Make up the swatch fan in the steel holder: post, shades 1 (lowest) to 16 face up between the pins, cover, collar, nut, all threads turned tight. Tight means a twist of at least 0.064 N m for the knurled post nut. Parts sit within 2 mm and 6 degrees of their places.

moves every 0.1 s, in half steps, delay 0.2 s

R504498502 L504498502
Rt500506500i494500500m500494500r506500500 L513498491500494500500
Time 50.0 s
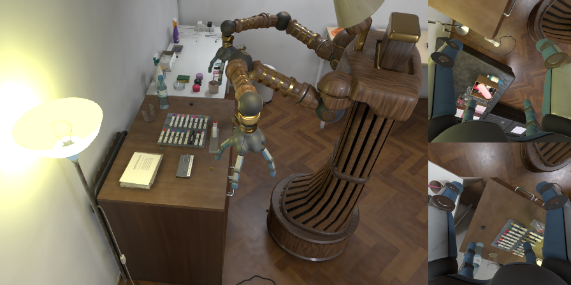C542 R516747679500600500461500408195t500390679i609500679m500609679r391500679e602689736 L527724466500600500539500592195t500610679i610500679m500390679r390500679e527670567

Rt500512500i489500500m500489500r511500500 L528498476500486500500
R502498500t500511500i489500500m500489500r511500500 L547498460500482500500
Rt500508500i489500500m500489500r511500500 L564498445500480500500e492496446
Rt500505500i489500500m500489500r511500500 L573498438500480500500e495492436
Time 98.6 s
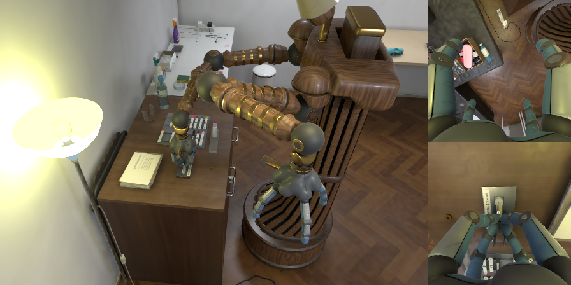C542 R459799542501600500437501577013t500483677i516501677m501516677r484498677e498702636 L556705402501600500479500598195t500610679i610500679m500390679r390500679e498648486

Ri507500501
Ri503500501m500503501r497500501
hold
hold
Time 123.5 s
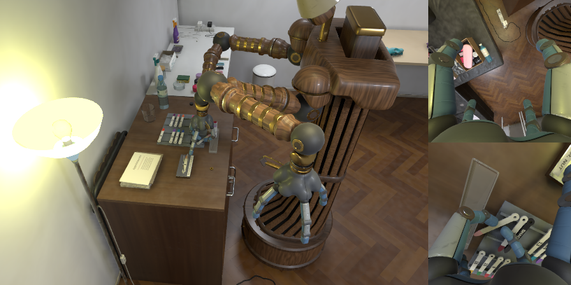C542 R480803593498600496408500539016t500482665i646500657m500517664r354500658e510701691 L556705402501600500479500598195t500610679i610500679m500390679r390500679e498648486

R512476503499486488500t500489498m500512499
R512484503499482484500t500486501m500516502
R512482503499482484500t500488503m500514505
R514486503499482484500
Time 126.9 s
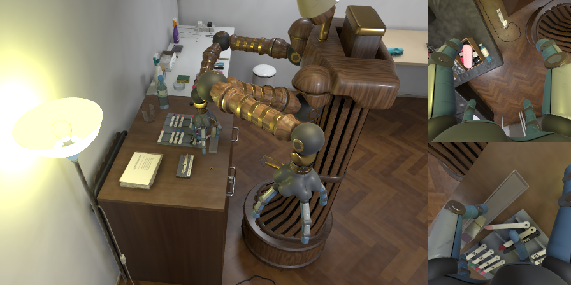C542 R488799594515599499401515509076t500452679i646500657m500548679r354500658e509700690 L556705402501600500479500598195t500610679i610500679m500390679r390500679e498648486

R492500503
R490498503
R488498503
R490498503
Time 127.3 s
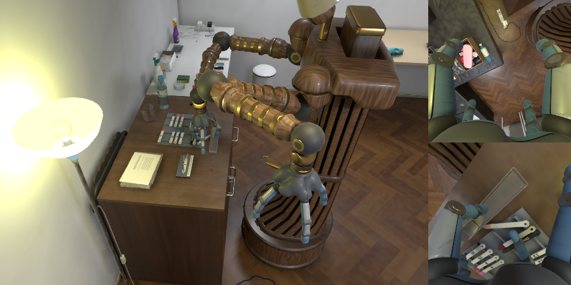C542 R486799594514599499401515509076t500452679i646500657m500547679r354500658e509700690 L556705402501600500479500598195t500610679i610500679m500390679r390500679e498648486

R492498503
hold
R500500502
hold
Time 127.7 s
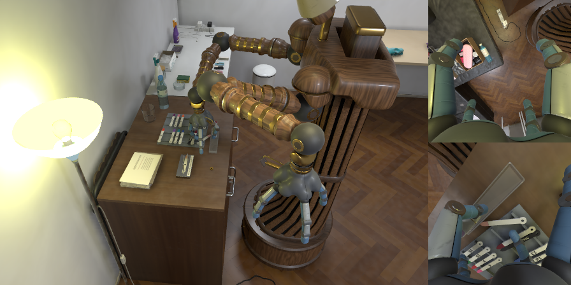C542 R484799594515599499401515509076t500452679i646500657m500547679r354500658e509700689 L556705402501600500479500598195t500610679i610500679m500390679r390500679e498648486

hold
hold
R504486502
R508474501t500503498m500498499e498484496
R506466502t500509491m500492492e498474498
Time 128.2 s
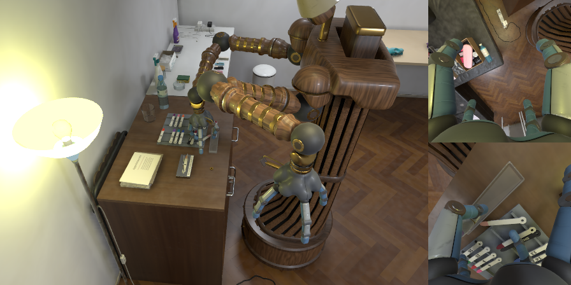C542 R484799594514599499401515509076t500452679i646500657m500547679r354500658e509701689 L556705402501600500479500598195t500610679i610500679m500390679r390500679e498648486

R504464500500502502500t500511487m500489487e500480502
R498478496500510506500t500512487m500488487e500492500
R489498493499520510500t500511493m500489492e500496500
R489510493499526512500t500508497m500489497
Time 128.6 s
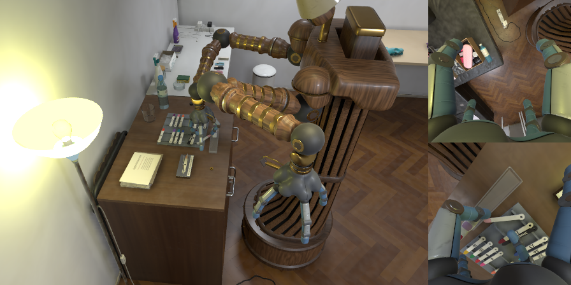C542 R484792594513599498401513511055t500463668i646500657m500537668r354500657e510696690 L556705402501600500479500598195t500610679i610500679m500390679r390500679e498649486

R487510493499526512500m500490499
R487508491497526514500m500494499
R489508493499524512500t500502499m500494499
R494504496499514508500t500505500
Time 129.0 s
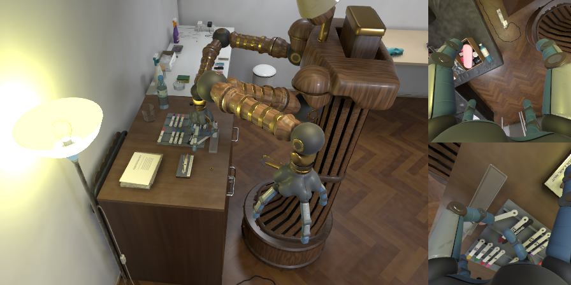C542 R481794592504600496404505529032t500473663i646500657m500525663r354500657e510695690 L556705402501600500479500598195t500610679i610500679m500390679r390500679e498648486

Rt500505500
Rt500505500
Rt500501499i499500502m500497499r502500501
Rt500502500i500500501m500500501r500500499
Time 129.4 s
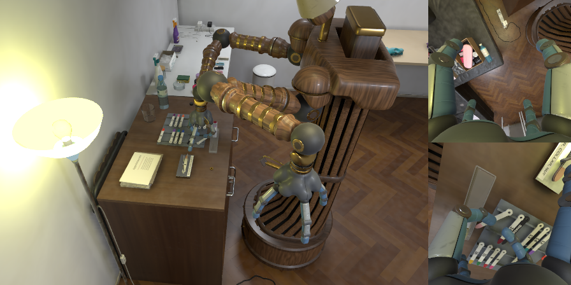C542 R479795591498600496407500538022t500478663i646500657m500520663r354500657e510696690 L556705402501600500479500598195t500610679i610500679m500390679r390500679e498648486

Rt500501500m500501500r499500499
hold
hold
R502520502i502500498
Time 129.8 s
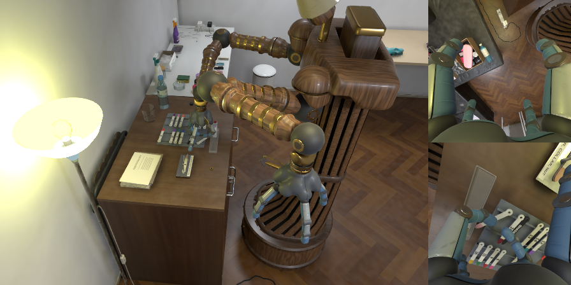C542 R479795591498600496407500538021t500480663i645500659m500520662r354500657e510696690 L556705402501600500479500598195t500610679i610500679m500390679r390500679e498648486

R504540502502500500500e495518490
R504540504
R502526502
R502516502
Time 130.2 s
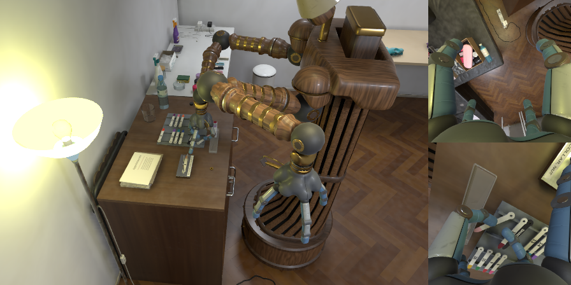C542 R479801591499600496407500537021t500480663i644500659m500520662r354500657e509698689 L556705402501600500479500598195t500610679i610500679m500390679r390500679e498649486

R502508502
R500504502
R500504502
hold
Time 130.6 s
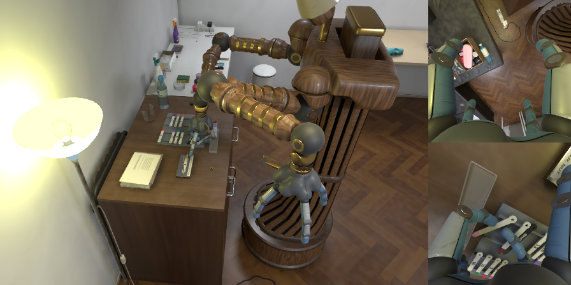C542 R479804591499600497407500538021t500480663i644500659m500520662r354500657e509701688 L556705402501600500479500598195t500610679i610500679m500390679r390500679e498648486

hold
Rt500502501i502500498m500498501
Rt500505501m500496501
Rt500505500m500495500
Rt500506500m500495500
Rt500506500m500495500
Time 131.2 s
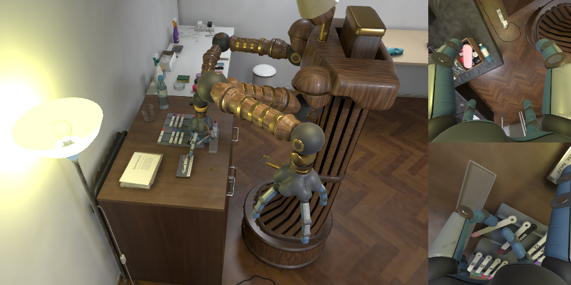C542 R479805591499600497407500538017t500482663i644500660m500519663r354500657e509701688 L556705402501600500479500598195t500610679i610500679m500390679r390500679e498649486

Rt500501499m500500499
Rt500501497i501500499m500496497r504500504
Ri497500502m500496496r507500506
Rt500503498i495500504m500496497r507500506
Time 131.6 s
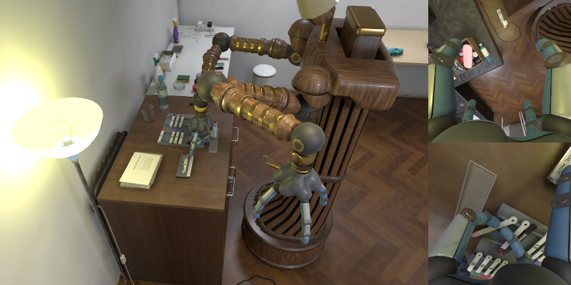C542 R479805591498600497407500538009t500487664i643500660m500516664r354500657e509701688 L556705402501600500479500598195t500610679i610500679m500390679r390500679e498649486

Ri496500503m500496498r508500506
Ri499500501r508500506
Ri499500500r508500506
Rr507500505
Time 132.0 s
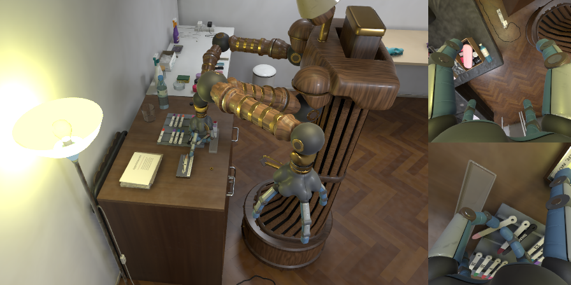C542 R479805591498600496407500538009t500487662i636500666m500515662r361500664e509701688 L556705402501600500479500598195t500610679i610500679m500390679r390500679e498649486

hold
R504496502i493500504r502500501
R502492502i492500505r502500501
R502486502
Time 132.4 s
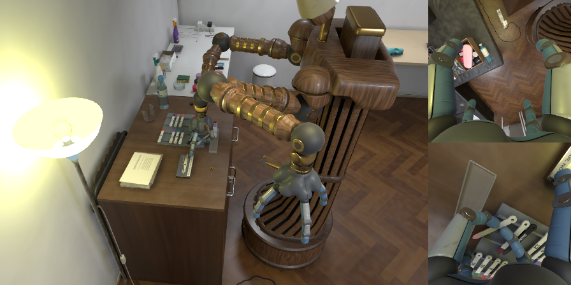C542 R479805591498600496407500538009t500487663i636500666m500515663r369500669e509701689 L556705402501600500479500598195t500610679i610500679m500390679r390500679e498649486

R502482502t500502499i495500504r503500501
R502478500
R502474502
R502464502e500478502
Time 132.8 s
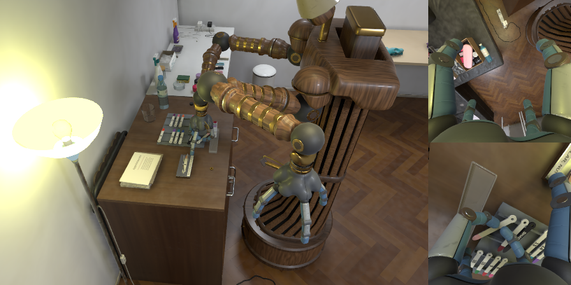C542 R479802591499600496407500538009t500487663i628500670m500515663r372500671e509700689 L556705402501600500479500598195t500610679i610500679m500390679r390500679e498649486

R502456502i500500499m500496497e498470500
R502468502
Ri500499500
hold
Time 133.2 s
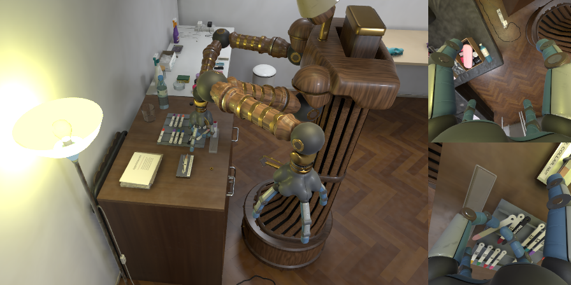C542 R479795591498600496407500538009t500487663i627500672m500515663r374500671e509695690 L556705402501600500479500598195t500610679i610500679m500390679r390500679e498648486

hold
hold
hold
hold
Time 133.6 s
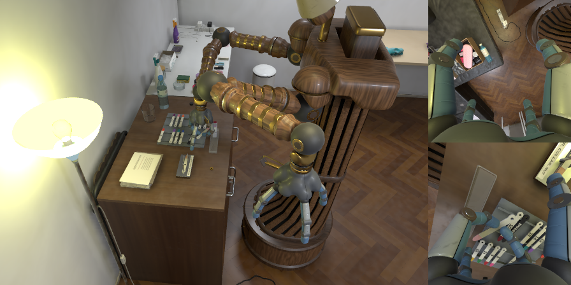C542 R479794591499600497407500538008t500487663i627499672m500515662r374500671e509694690 L556705402501600500479500598195t500610679i610500679m500390679r390500679e498648486

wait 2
L500498502
L494502500500500502500
L482510499498502506500
L466518497497504510500
L448524498497506512500
L432532497497506516500e482522521
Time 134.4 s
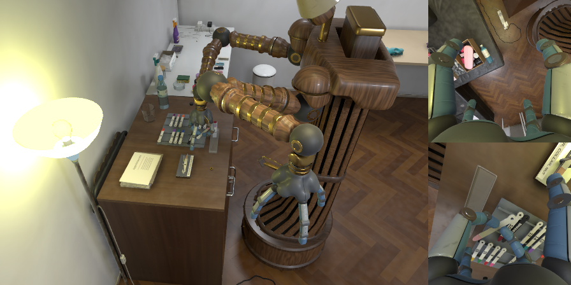C542 R479794591499600496407500538008t500487663i627499672m500515662r374500671e509694690 L554707402499600500479500598195t500610679i610500679m500390679r390500679e497649486

L420538498496508520500e480526524
L408542501496508522500e480526528
L396542506496508526500e481524534
L388544511496510530500e481526534
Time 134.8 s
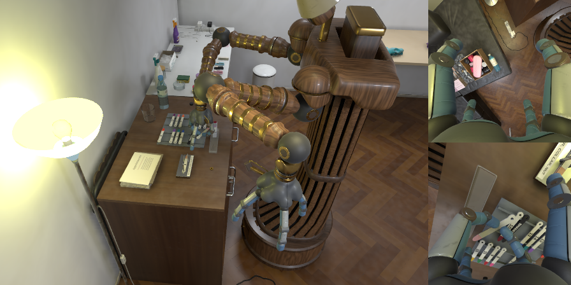C542 R479794591499600497407500538008t500487663i627499672m500515662r374500671e509694690 L536715401485599498485500599195t500610679i610500679m500390679r390500679e493653491

L383544517497510532500e479526540
L379542523497508534500e477532544
L378540530497508534500e480532546
L380538535499508534500e481530546
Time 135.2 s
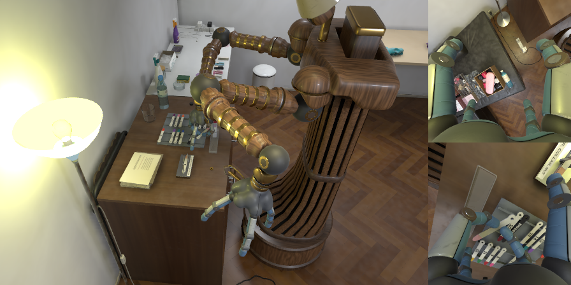C542 R479794591499600497407500538008t500487663i627499672m500515662r374500671e509694690 L513724402467594498491499600195t500610679i610500679m500390679r390500679e491657497

L385532541499506536500e483530545
L391528545501506536500e483532545
L399526548501504534500e485534545
L407522547501504532500e487532545
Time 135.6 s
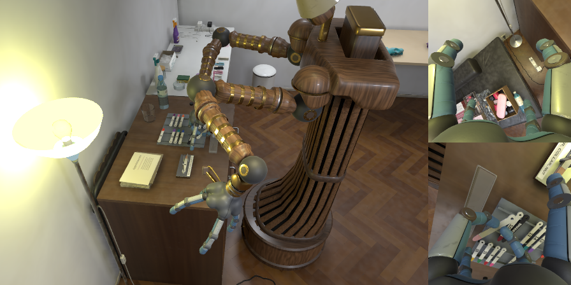C542 R479794591499600497407500538008t500487663i627499672m500515662r374500671e509694690 L485732410445583499497499600195t500610679i610500679m500390679r390500679e487664506

L420518548502504530500e489530543
L431512545502502528500e493528537
L441510543502502526500e493526539
L451508540502500522500e495524537
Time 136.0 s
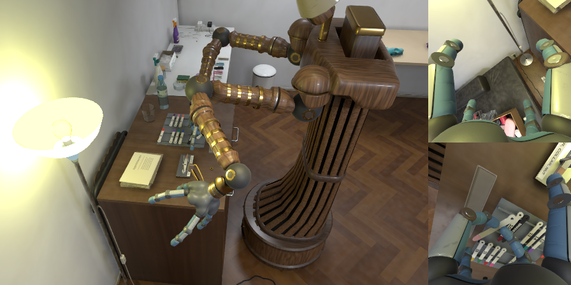C542 R479794591499600497407500538008t500487663i627499672m500515662r374500671e509694690 L464737420427569502500497600195t500610679i610500679m500390679r390500679e484670516

L461506535502500520500e496520530
L470504528501502516500e496518524
L478502522501502512500e497516516
L487500515501500508500e499510514
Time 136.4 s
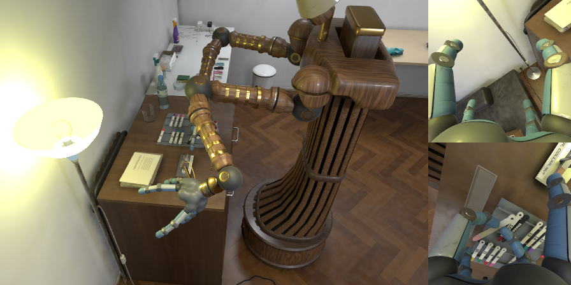C542 R479794591499600497407500538008t500487663i627499672m500515662r374500671e509694690 L452739429417556503501496600195t500610679i610500679m500390679r390500679e483675523

L495500508500500506500e499506510
hold
L502496502
hold
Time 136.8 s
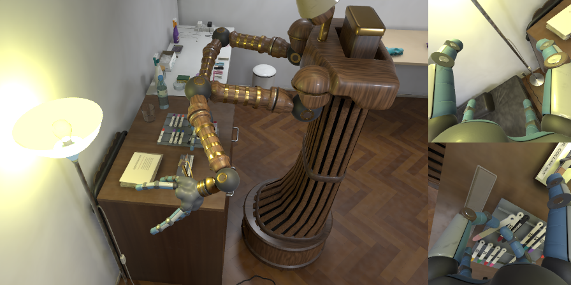C542 R479794591499600497407500538008t500487663i627499672m500515662r374500671e509694690 L448740432414550504502495600195t500610679i610500679m500390679r390500679e483677525

hold
hold
Ri500501500m498496497
L502496504
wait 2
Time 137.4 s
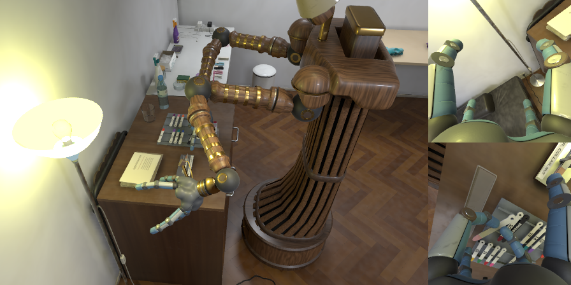C542 R479794591499600496407500538009t500487663i627500672m500515662r374500671e509694690 L447740432413550504502495600195t500610679i610500679m500390679r390500679e483677525

hold
Le497520508
Le495546510
Le493564517
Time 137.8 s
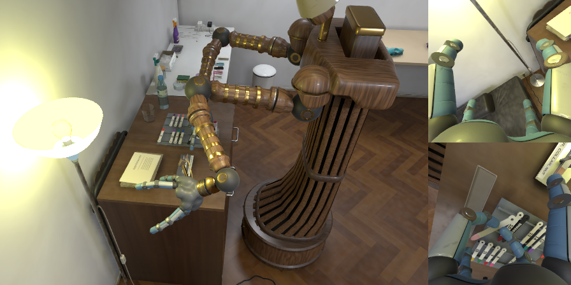C542 R479794591499600496407500538009t500486663i627500672m499515662r374500671e509694690 L447740432413550504502495600195t500610679i610500679m500390679r390500679e483677525

Rm500496498 Le495568514
Le497568512
Le499566512
Le501564510
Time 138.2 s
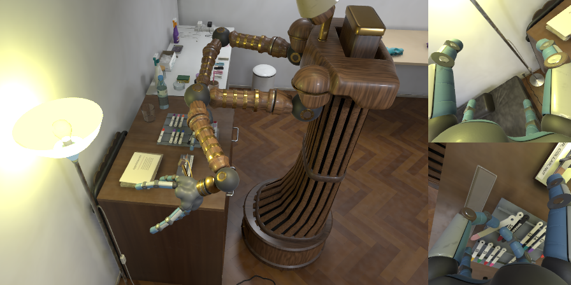C542 R479794591499600496407500538009t500486663i627500672m499515662r374500671e509694690 L447740432414550504502495600195t500610679i610500679m500390679r390500679e482688528

Le503566508
Le506570504
Le508568501
Le510566499
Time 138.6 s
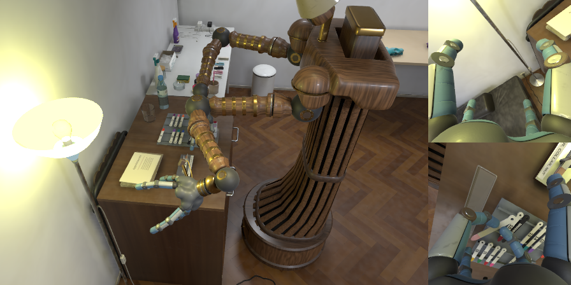C542 R479794591499600496407500538008t500486663i627500672m499515663r374500671e509694690 L447740432414550504502495600195t500610679i610500679m500390679r390500679e482703529

Le510564503
Le512560499
Le514558497
Le512546497
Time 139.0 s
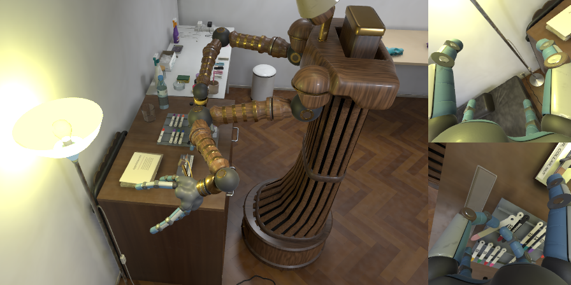C542 R479794591499600496407500538008t500486663i627500672m499515663r374500671e509694690 L447740432414550504502495600195t500610679i610500679m500390679r390500679e484717529

hold
L502498502
hold
L502498502500500500500
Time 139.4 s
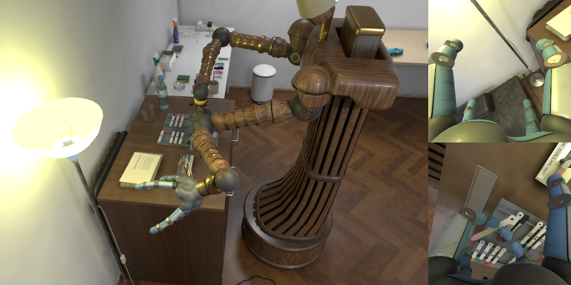C542 R479794591499600496407500538008t500486663i627500672m499515663r374500671e509694690 L447740432414550504502495600195t500610679i610500679m500390679r390500679e486726527

Rt500503498m501497498
L502494500500498502500t500498500i498500500m500502500r502500500
L495474484499490510500t500492500i492500500m500508500r508500500
L485452463500482520500t500488500i488500500m500512500r512500500
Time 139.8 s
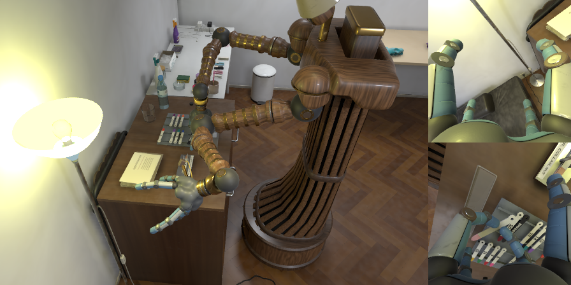C542 R479794591499600496407500538008t500487663i627500672m500515663r374500671e509694690 L447740432413550504502495600195t500610679i610500679m500390679r390500679e486726527

L480440455500478526500t500489500i489500500m500511500r511500500
L480442455498478528500t500492500i489500500m500511500r511500500
L490462471497486518500t500495500i489500500m500511500r511500500
Lt500495500i489500500m500511500r511500500
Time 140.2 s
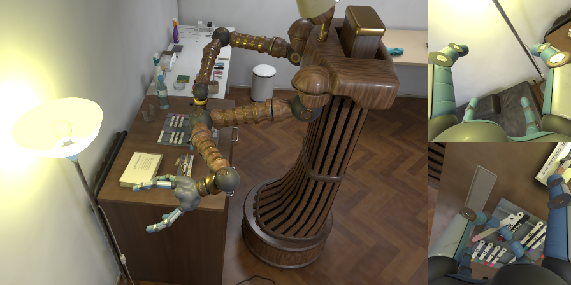C542 R479794591499600496407500538008t500487663i627500672m500515663r374500671e509694690 L443729423407536493490494599173t500596679i596500679m500404679r404500679e484720528

Lt500494500i489500500m500511500r511500500
Lt500493500i489500500m500511500r511500500
Lt500492500i489500500m500511500r511500500
Lt500491500i488500500m500512500r511500500
